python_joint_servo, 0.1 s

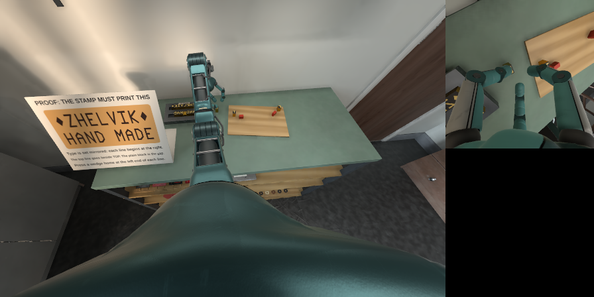R joints -3 57 63 -3 -88 141, 682 -41 70, -3 -44 -90, -83 -49 26, 31, tips 0 -24 153, 21 12 152, -21 12 152. Torso joints 501. Base. Camera 97 -7 599, 50 -5 -86, -11 -99 0
arm.servo_j([-0.047, 0.992, 1.092, -0.048, -1.545, 2.465])
arm.gripper.move(0.031)
arm.move_thumb(0.000, -0.024, 0.153)
arm.move_index(0.021, 0.012, 0.152)
arm.move_middle(-0.021, 0.012, 0.152)
torso.move(0.501)
base.move(0.000, 0.000, 0.000)

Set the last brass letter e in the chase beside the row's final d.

arm.servo_j([0.006, 1.035, 1.030, 0.169, -1.623, 2.271])
